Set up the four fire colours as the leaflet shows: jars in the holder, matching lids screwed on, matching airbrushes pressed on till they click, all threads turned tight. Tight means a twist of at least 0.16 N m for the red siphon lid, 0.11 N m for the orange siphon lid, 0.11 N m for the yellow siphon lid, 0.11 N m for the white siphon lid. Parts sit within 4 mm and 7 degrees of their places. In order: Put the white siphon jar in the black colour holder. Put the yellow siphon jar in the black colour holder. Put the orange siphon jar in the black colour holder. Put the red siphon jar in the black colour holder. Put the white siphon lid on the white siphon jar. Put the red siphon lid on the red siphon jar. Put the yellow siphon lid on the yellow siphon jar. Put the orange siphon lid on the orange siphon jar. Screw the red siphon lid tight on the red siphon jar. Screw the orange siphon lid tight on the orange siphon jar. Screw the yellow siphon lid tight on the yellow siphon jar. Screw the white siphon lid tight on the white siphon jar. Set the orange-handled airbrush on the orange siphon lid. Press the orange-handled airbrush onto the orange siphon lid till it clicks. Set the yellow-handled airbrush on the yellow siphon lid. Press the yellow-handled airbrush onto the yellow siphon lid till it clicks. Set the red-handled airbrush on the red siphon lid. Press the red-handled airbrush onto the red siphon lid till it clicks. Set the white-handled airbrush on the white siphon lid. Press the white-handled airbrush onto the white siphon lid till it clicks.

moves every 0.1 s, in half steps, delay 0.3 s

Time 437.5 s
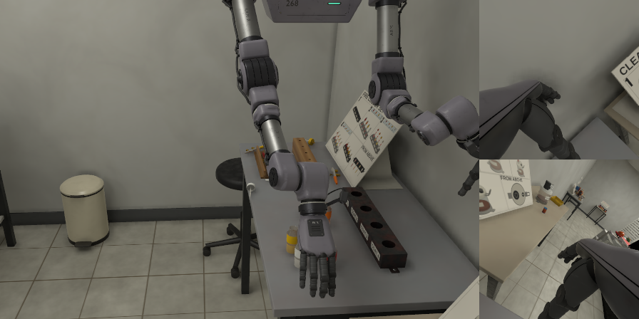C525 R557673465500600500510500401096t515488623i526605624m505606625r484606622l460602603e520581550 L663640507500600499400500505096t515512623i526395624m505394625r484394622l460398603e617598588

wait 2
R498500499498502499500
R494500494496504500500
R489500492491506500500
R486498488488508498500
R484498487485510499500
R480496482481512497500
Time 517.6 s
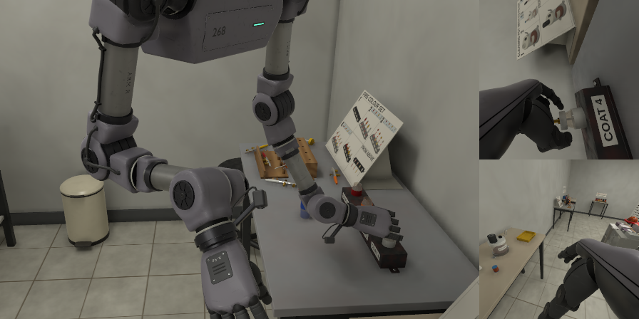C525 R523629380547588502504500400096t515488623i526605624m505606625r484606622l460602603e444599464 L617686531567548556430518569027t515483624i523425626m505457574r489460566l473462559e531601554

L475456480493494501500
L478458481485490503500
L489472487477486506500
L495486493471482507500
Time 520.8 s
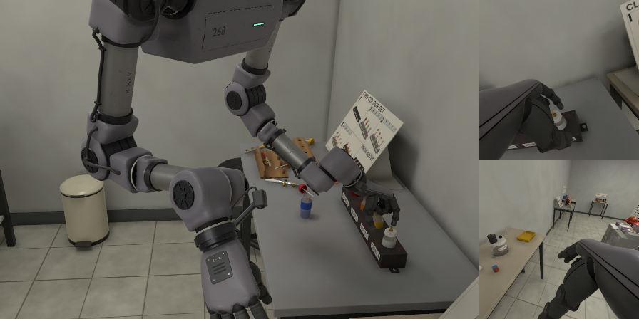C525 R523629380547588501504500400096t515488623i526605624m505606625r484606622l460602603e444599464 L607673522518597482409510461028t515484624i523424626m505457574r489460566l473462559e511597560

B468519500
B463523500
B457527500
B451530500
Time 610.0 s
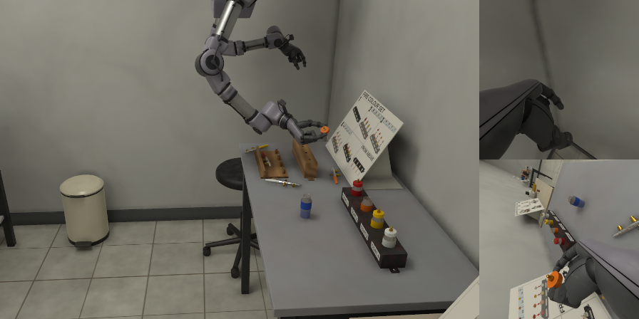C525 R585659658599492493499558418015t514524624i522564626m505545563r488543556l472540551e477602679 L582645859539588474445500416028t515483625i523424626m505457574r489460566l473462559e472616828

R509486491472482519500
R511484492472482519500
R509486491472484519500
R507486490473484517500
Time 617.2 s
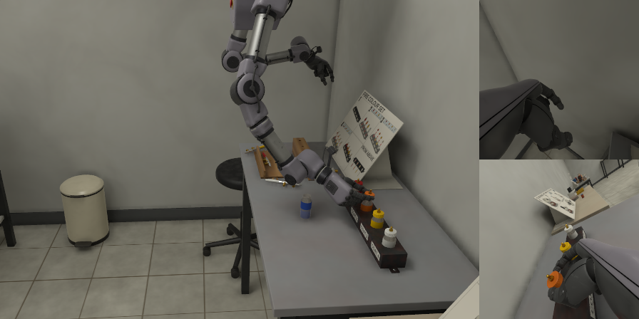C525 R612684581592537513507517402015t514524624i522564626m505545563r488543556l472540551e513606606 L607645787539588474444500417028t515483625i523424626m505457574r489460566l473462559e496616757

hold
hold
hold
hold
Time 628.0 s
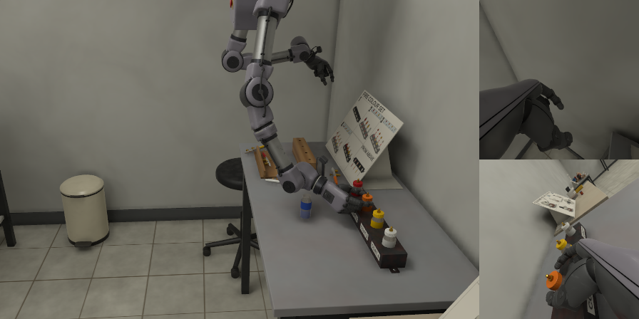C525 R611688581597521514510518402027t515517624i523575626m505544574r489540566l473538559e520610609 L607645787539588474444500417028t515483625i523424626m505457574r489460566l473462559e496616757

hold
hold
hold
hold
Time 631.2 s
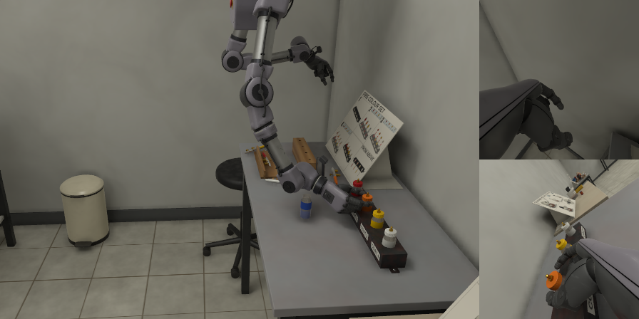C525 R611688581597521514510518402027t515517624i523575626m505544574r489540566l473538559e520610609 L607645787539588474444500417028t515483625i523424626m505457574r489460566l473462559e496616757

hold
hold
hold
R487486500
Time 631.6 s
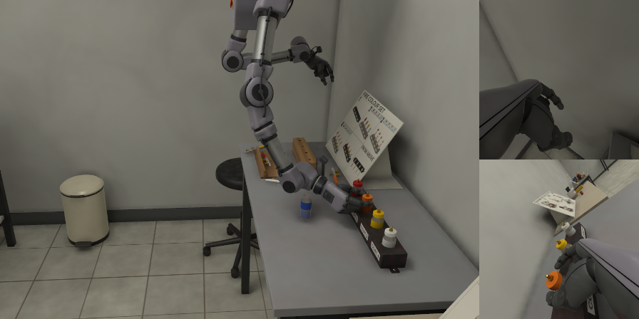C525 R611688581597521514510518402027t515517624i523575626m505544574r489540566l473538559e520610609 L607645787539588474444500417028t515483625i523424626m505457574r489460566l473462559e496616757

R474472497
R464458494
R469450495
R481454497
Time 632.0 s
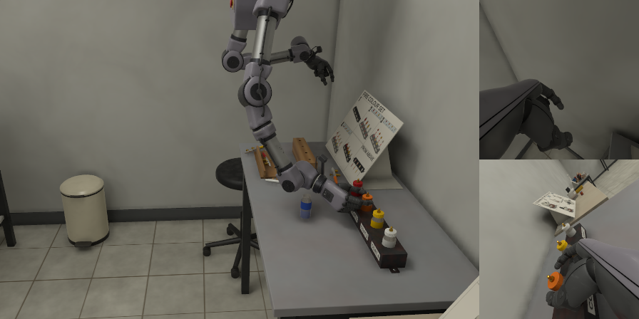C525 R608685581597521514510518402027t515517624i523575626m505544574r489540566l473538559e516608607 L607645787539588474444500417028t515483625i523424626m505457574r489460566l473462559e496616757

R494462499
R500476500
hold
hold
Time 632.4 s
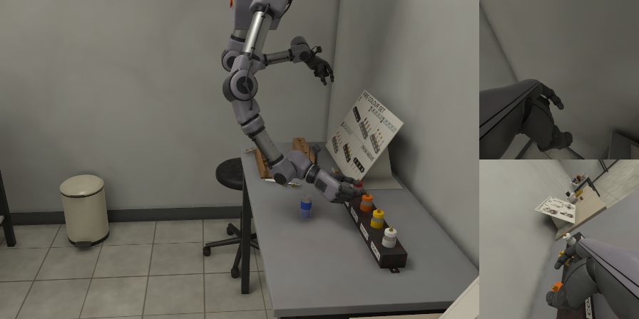C525 R604676580597522514510518402027t515517624i523575626m505544574r489540566l473538559e506602603 L607645787539588474444500417028t515483625i523424626m505457574r489460566l473462559e496616757

hold
hold
hold
hold
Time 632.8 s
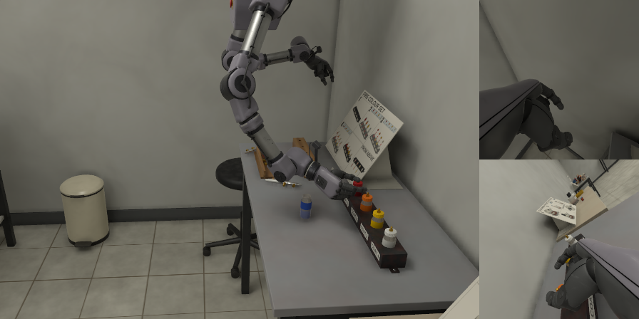C525 R604674580597521514510518402027t515517624i523575626m505544574r489540566l473538559e506602602 L607645787539588474444500417028t515483625i523424626m505457574r489460566l473462559e496616757

hold
Rt500497501i500504501m500500503
Rt500489501i501512501m500502519
Rt500479500i502523500m500522540
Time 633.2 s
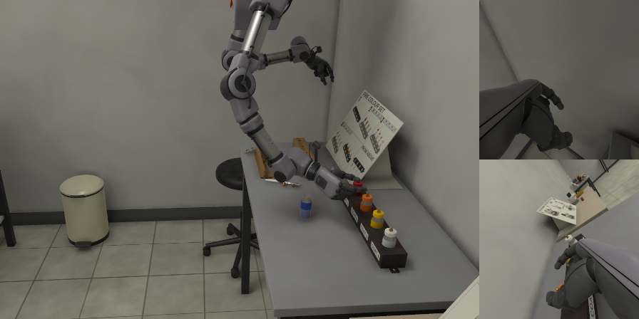C525 R604674580597521514510518402027t515517624i523575626m505544574r489540566l473538559e506602602 L607645787539588474444500417028t515483625i523424626m505457574r489460566l473462559e496616757

Rt500476499i502524499m500547546
Rt500481497i501515498m500559530
Ri501508498m500541511
Rt500496499m500521500
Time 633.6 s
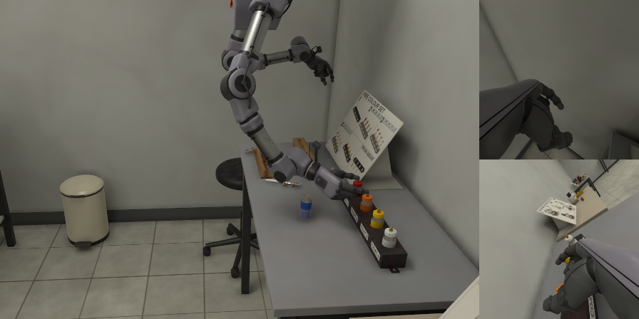C525 R604674580597521514510518402067t515498625i525598626m505562615r489540566l473538559e506602602 L607645787539588474444500417028t515483625i523424626m505457574r489460566l473462559e496616757

hold
hold
R501500503504506502500t500508502i500498501m500498500
R502500508509514505500t500511501i499494501m500494500
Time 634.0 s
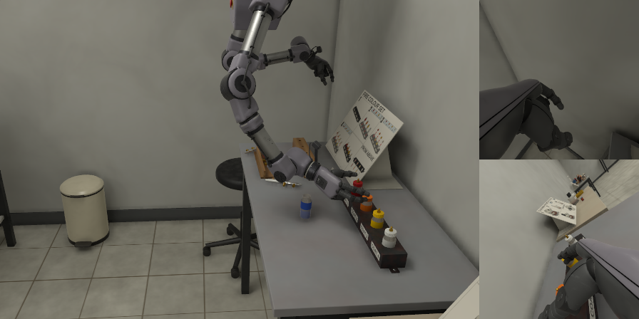C525 R604674580597521514510518402096t515488623i526605625m505605625r489540566l473538559e506602602 L607645787539588474444500417028t515483625i523424626m505457574r489460566l473462559e496616757

R502498513516522509500t500513501i499491501m500491500
R503498515519526510500t500512500i499490500m500489500
R502498517522528510500t500511500i499490500m500489500
R504498518522528510500t500511500i499490500m500489500
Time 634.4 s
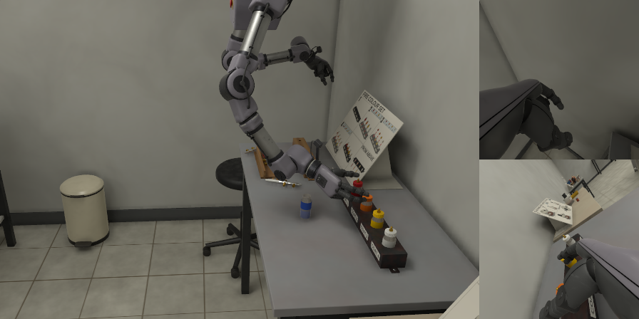C525 R604674581597524507501524403086t515499624i525599626m505600625r489540566l473538559e504602605 L607645787539588474444500417028t515483625i523424626m505457574r489460566l473462559e496616757

R505498516521530511500t500511500i499489500m500489500
R505498516521530511500t500506500i499489500m500489500
R504500518522530510500t500503500i499490500m500494500
R505500516521530511500t500502500i500496500m500495500
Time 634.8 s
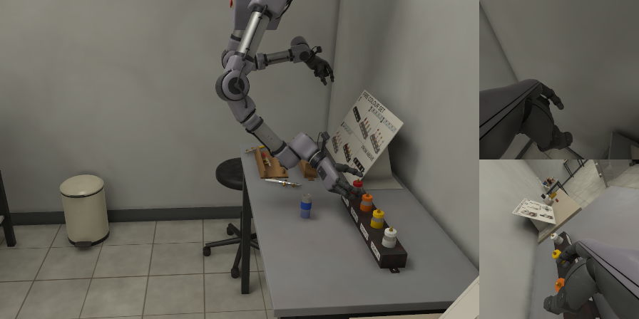C525 R604674584594532491479538410059t515512624i524586626m505586625r489540566l473538559e501606613 L607645787539588474444500417028t515483625i523424626m505457574r489460566l473462559e496616757

R505498516523532512500t500498500m500499500
R507498517523530512500t500504499i500498499m500497499r500500499
R506498515521530511500t500501500i500499500m500499500r500499500
R506498515521530511500t500502500i500498500m500499500r500499500
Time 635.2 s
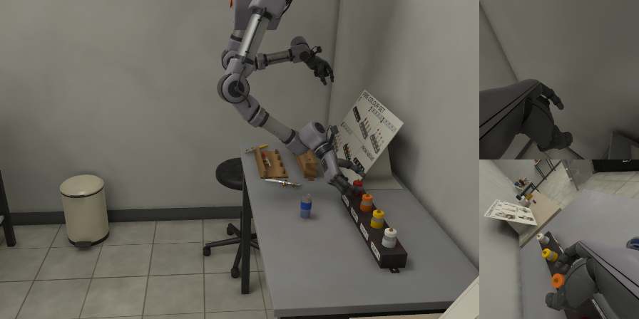C525 R605674587588542478458549424048t515515625i523578626m505579625r489540566l473538559e502610622 L607645787539588474444500417028t515483625i523424626m505457574r489460566l473462559e496616757

R506498515521530511500t501508500i500496500m500496500r500500499l500500499
R506498515521530511500t500501500i500499500m500499500r500501500l500500501
R507498513521530511500i500501500
R509496514523530512500r500500501l500500501
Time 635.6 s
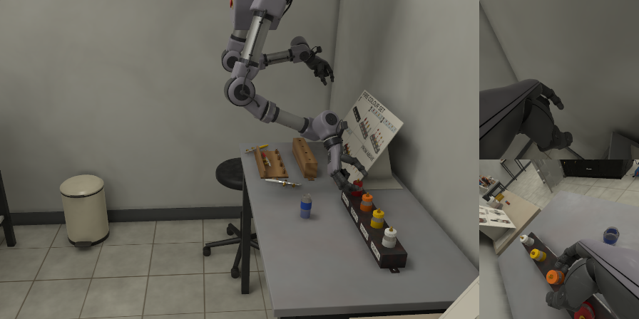C525 R606675590578553468439556444043t515518624i523575625m505577625r489539566l473538559e508613627 L607645787539588474444500417028t515483625i523424626m505457574r489460566l473462559e496616757

R507496513523530512500
R507496513523530512500
R508498511521530511500
R506498510521530511500
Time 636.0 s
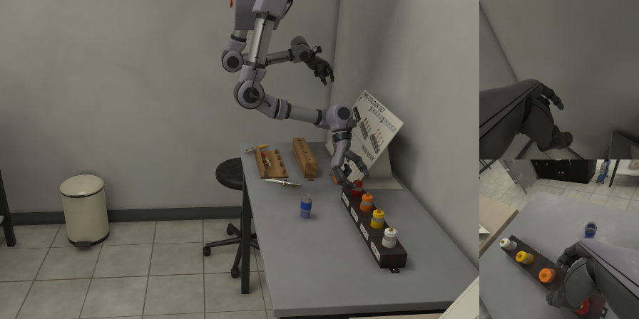C525 R606675593565565462424557468043t515518624i523576625m505576625r489540566l473538560e517616627 L607645787539588474444500417028t515483625i523424626m505457574r489460566l473462559e496616757

R506498510521530511500
R506498510523530512500
R508498511523530512500
R506498510521530511500
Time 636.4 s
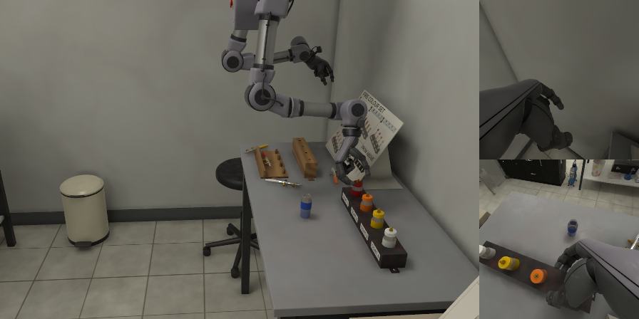C525 R607675596551576461416554494044t515518624i523576625m505577625r489540566l473538560e526617625 L607645787539588474444500417028t515483625i523424626m505457574r489460566l473462559e496616757

R506498510521530511500
R506498510523528512500
R508498511523528512500
R506498510523530512500
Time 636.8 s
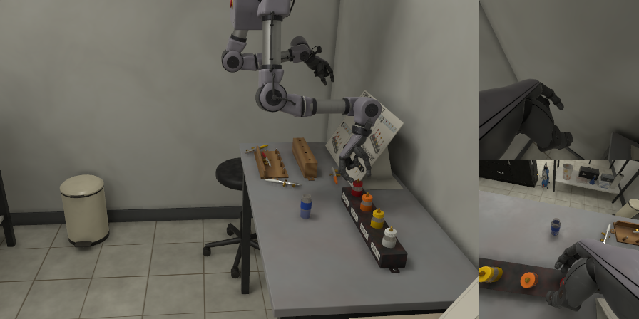C525 R607675598536586464413545521044t515518624i523576625m505577625r489540566l473538560e535616620 L607645787539588474444500417028t515483625i523424626m505457574r489460566l473462559e496616757

R506500510524530511500
R506500510524530511500
R504500509523528512500
R504498509523530512500
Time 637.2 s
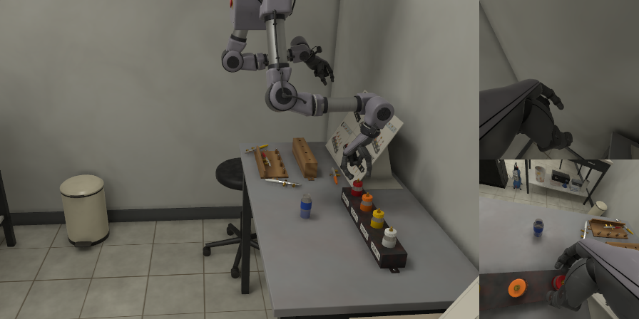C525 R608675601522594473417532545044t515518624i523576625m505577625r489540566l473538560e542613614 L607645787539588474444500417028t515483625i523424626m505457574r489460566l473462559e496616757

R505498507522530510500
R507500508522528510500
R504504509522528510500
R504510509522526510500
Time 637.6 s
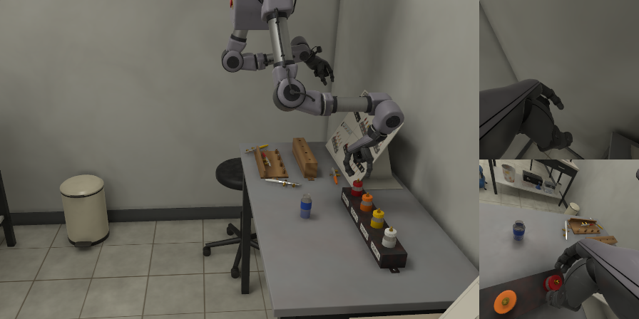C525 R609675604509598485427517566044t515518624i523576625m505577625r489540566l473538560e547609607 L607645787539588474444500417028t515483625i523424626m505457574r489460566l473462559e496616757

R502526505516520509500
R503540504509510505500
R500544504504504502500
R499540502
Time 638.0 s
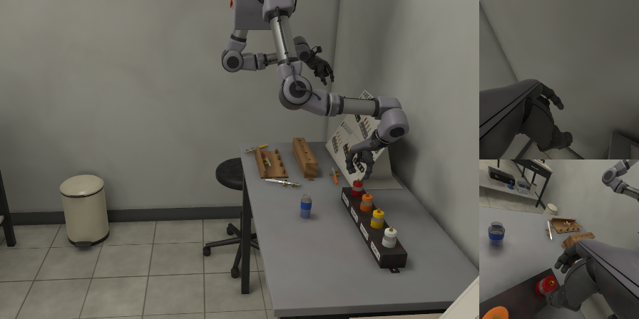C525 R609677606501600498440502580044t515518624i523576625m505577625r489540566l473538560e552607605 L607645786539588474444500417028t515483625i523424626m505457574r489460566l473462559e496616757

R500526500
hold
R501500498
hold
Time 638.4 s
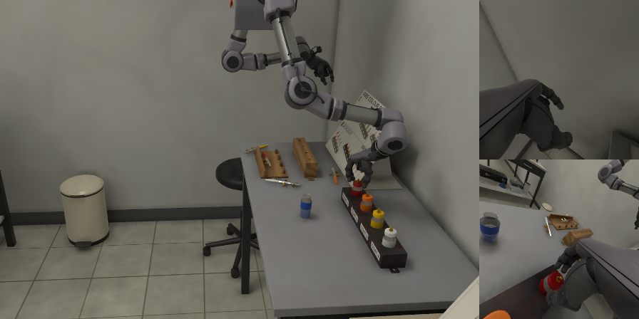C525 R609685607500600500441500581044t515518624i523576625m505577625r489540566l473538560e556608609 L607645787539588474444500417028t515483625i523424626m505457574r489460566l473462559e496616757

hold
hold
hold
hold
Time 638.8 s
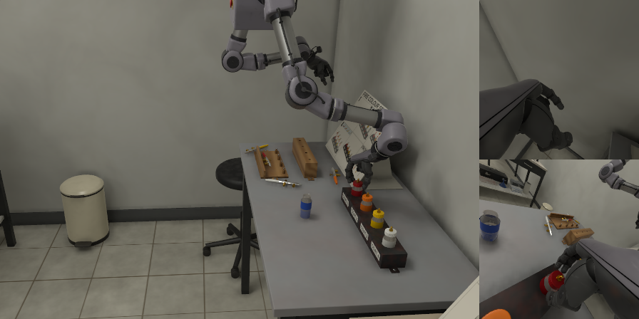C525 R609685606500600500441500581044t515518624i523576625m505577625r489540566l473538560e556608609 L607645787539588474444500417028t515483625i523424626m505457574r489460566l473462559e496616757

Rt500502500i500498500m500499500
Rt500505500i500495500m500495500
Rt500505500
Rt500505500i500495500m500495500
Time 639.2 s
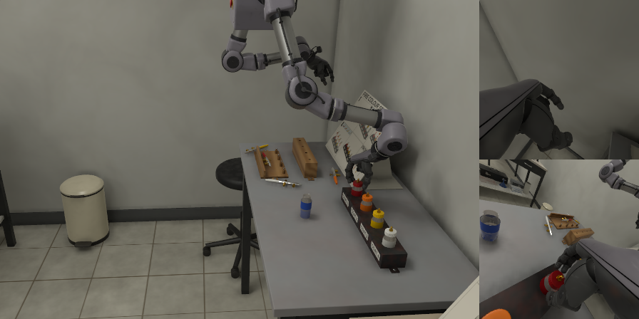C525 R609685606500600500441500581043t515518624i523576625m505576625r489540566l473538560e556608609 L607645787539588474444500417028t515483625i523424626m505457574r489460566l473462559e496616757

Rt500504500i500495500m500495500
Rt500504500i500495500m500495500
Rt500504500i500495500m500495500
Rt500499500i500497500m500495500
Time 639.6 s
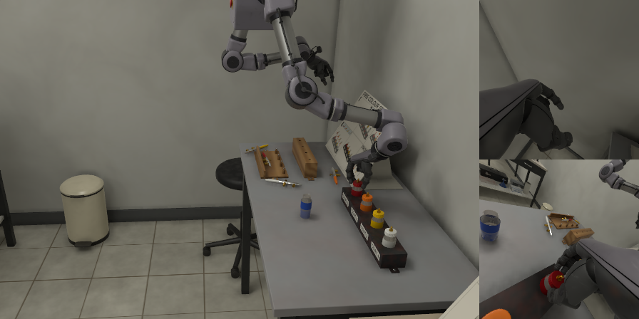C525 R609685606500600500441500581031t515524624i522569625m505570625r489540566l473538560e556608609 L607645787539588474444500417028t515483625i523424626m505457574r489460566l473462559e496616757

Rt500506499i500497499m500498499
Rt502520494i499491497m500493497r500500497l500500498
Rt503533488i499486495m500488494
Rt504533487i499484495m500486494r500500497l500500497
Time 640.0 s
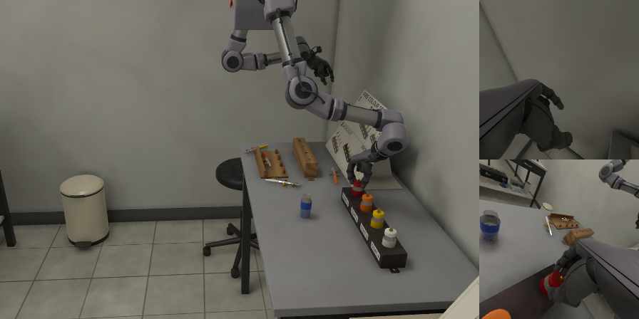C525 R609685606500600500441500581027t515524625i522566625m505566625r489540566l473538560e556608609 L607645787539588474444500417028t515483625i523424626m505457574r489460566l473462559e496616757

Ri499483494m500484493r500500497
Rr500500497l500500498
Rr500500497l500500498
Rr500500497l500500498
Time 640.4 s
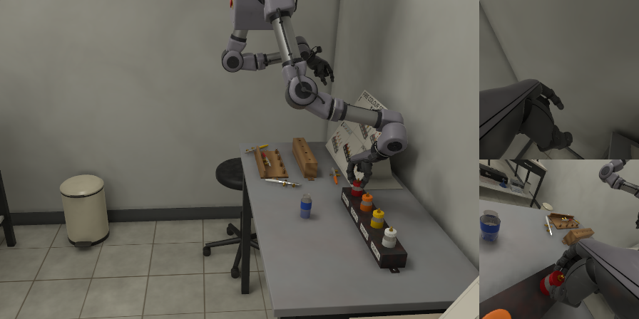C525 R609685606500600500441500581023t514528624i522566625m505566625r489540562l473538557e556608609 L607645787539588474444500417028t515483625i523424626m505457574r489460566l473462559e496616757

hold
Rr500501497l500501498
R501500498
R506504494
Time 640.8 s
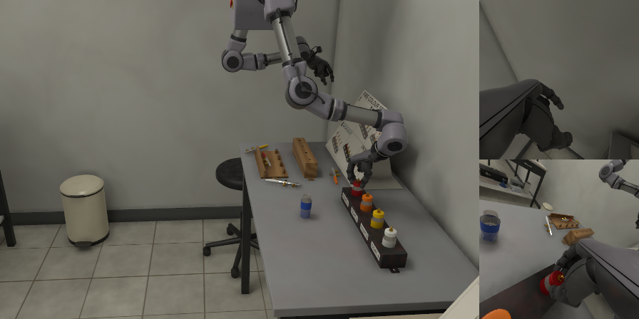C525 R609685606500600500441500581023t514528624i522566625m505566625r489540559l473538555e556608609 L607645787539588474444500417028t515483625i523424626m505457574r489460566l473462559e496616757

R508504489500506500500r500501499l500501498
R507504490500526500500
R505504491498548499500
R502504492499570497500
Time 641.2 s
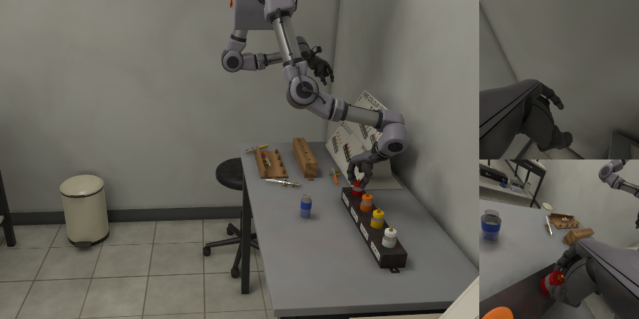C525 R610686606499600500442499582023t515529624i522567625m505567625r488541557l473539553e557608609 L607645787539588474444500417028t515483625i523424626m505457574r489460566l473462559e496616757

R500502491499586497500t504528489i498480494m500482493r500501500l500501499
R500502491498598499500
R500504491498602499500
R498504492498604499500
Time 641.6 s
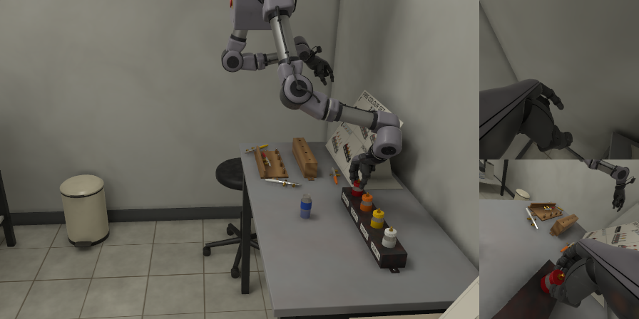C525 R610686605499600501485499599023t515530623i522568625m505568625r488542556l472540551e547605600 L607645787539588474444500417028t515483625i523424626m505457574r489460566l473462559e496616757

R496504491498604499500
R496504491496602498500
R493504492496598498500
R492504493498598499500
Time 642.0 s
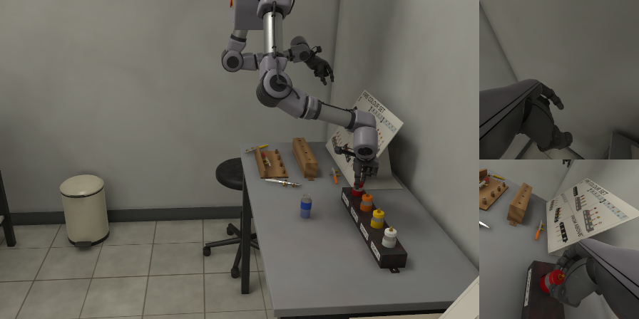C525 R610686605499600501555500583023t516529623i522568625m505567625r488543556l472540551e529599591 L607645787539588474444500417028t515483625i523424626m505457574r489460566l473462559e496616757

R492504493498592499500
R494504494496592498500
R494504494496592500500
R493504496497596501500
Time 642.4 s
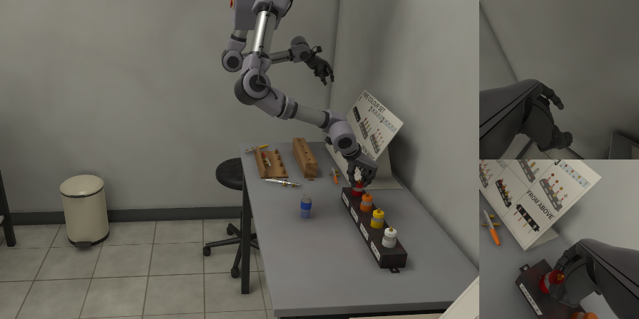C525 R609686605499600501596500529023t517529623i522568625m505567625r488543556l472540551e514602599 L607645787539588474444500417028t515483625i523424626m505457574r489460566l473462559e496616757

R493504496497600501500
R493504496497604501500t500530489m500485494
R493502496497606501500
R493504496497604501500
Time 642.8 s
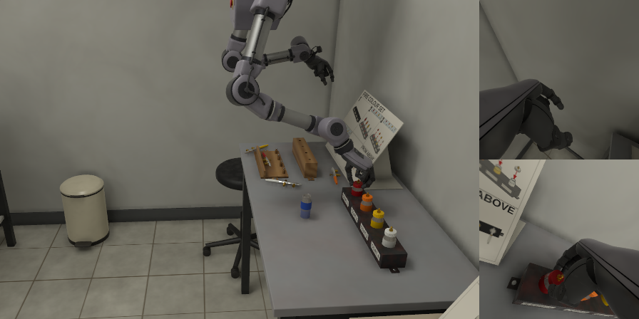C525 R609686606500600502593501463023t517528624i522567625m505565625r488543556l472540551e509610616 L607645787539588474444500417028t515483625i523424626m505457574r489460566l473462559e496616757

R492504498496606503500t502532487i499483494
R491504500498604504500
R491504500498606504500
R490502501498604504500
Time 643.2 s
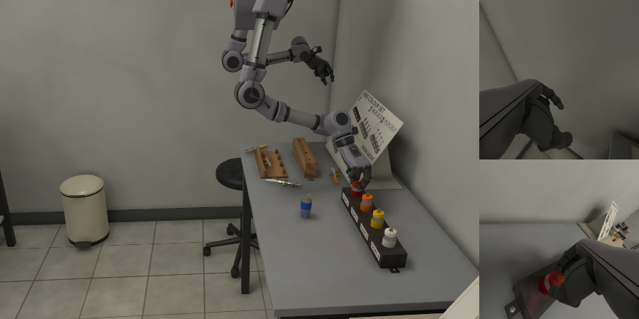C525 R609686606501600501543500410023t514527624i522566625m505565625r488543556l472540551e518617632 L607645787539588474444500417028t515483625i523424626m505457574r489460566l473462559e496616757

R490502501498604504500
R489502503500602504500
R489502503500598504500
R490502501500586504500
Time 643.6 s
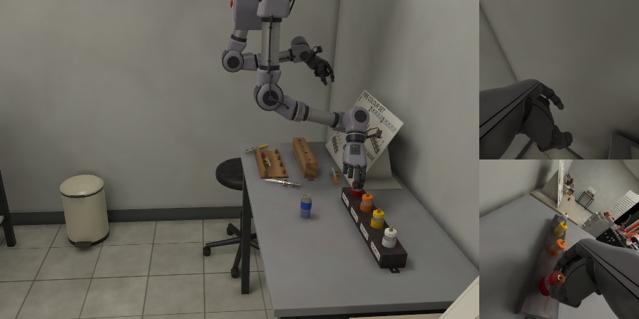C525 R609686606502600500470501405023t514528624i522566625m505566625r488543556l472540551e536620639 L607645787539588474444500417028t515483625i523424626m505457574r489460566l473462559e496616757

R490502501500572504500
R495502502501550503500t505532488
R503500499501524503500
R506500497t503517495i499492498m500492497
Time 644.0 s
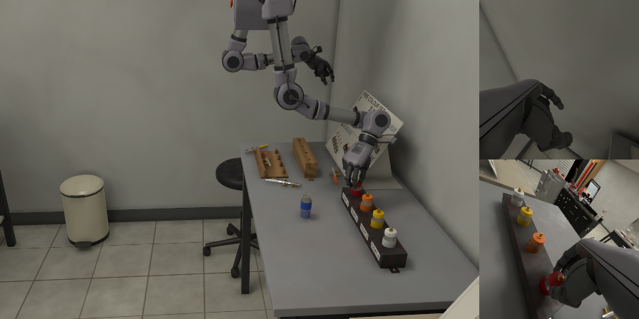C525 R609686607501600500420501440023t513527624i522565625m505565625r488543556l472540551e551618636 L607645787539588474444500417028t515483625i523424626m505457574r489460566l473462559e496616757

Rt500499500i500499500m500499500
Ri500501500m500501500
hold
Rt500501500i500501500m500501500
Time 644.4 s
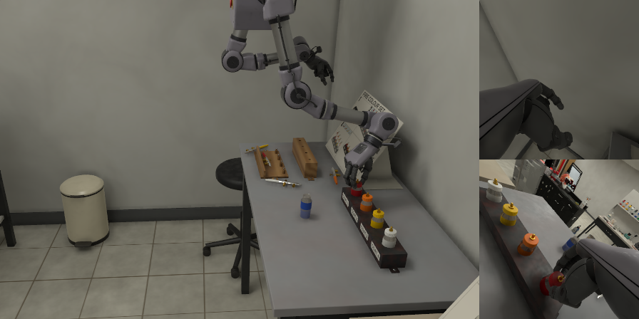C525 R610686606500600500414500449025t514526624i522565625m505566625r488543556l472540551e555617635 L607645787539588474444500417028t515483625i523424626m505457574r489460566l473462559e496616757

Rt500500499i500501500m500501500
Rt500496500i500505500m500505500
Rt501492500i501510500m500509500r500498504l500499504
Ri501510500m500509500r500499505
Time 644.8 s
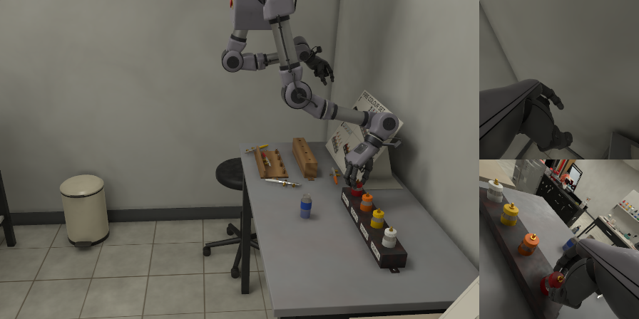C525 R610686606500600500414500448028t513524624i522567625m505568625r488543556l472540551e555617635 L607645787539588474444500417028t515483625i523424626m505457574r489460566l473462559e496616757

Rt501496500i500505500m500505500r500499505l500499504
Rt501499500m500501500r500499506l500499504
Rl500499504
R500500500500488500500r500499504l500499504
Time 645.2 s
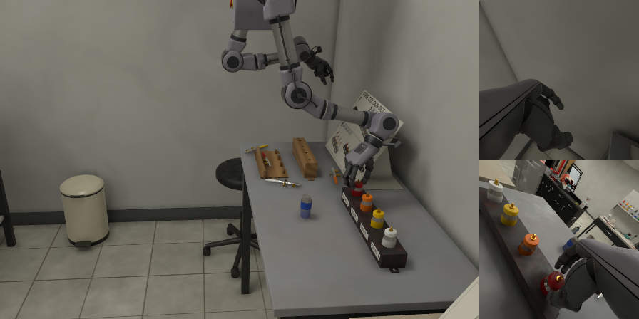C525 R610686606500600500414500448045t514517624i523577625m505577625r488541561l472539555e555617635 L607645787539588474444500417028t515483625i523424626m505457574r489460566l473462559e496616757

R500500500500468500500l500499502
R499502502500444500500t500501500
R499502502500424500500
R499502502500412500500
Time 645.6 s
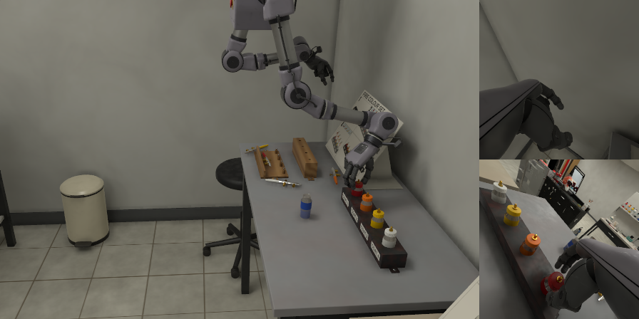C525 R610686606500600500420500440045t515517624i523576625m505576625r489540566l473538559e553617636 L607645787539588474444500417028t515483625i523424626m505457574r489460566l473462559e496616757

R500500500500406500500
R500500500498402499500
R500500500499400497500
R499500502501400498500
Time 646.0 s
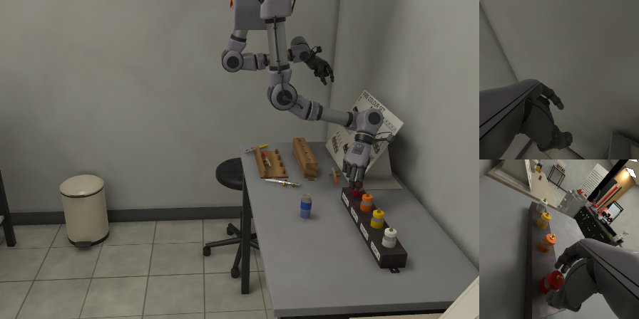C525 R610686606499600501468500405044t515517624i523576625m505576625r489540566l473538559e539620639 L607645787539588474444500417028t515483625i523424626m505457574r489460566l473462559e496616757

R500498500501398498500
R498500499501398498500
R500500500501400498500
R500498500502402496500
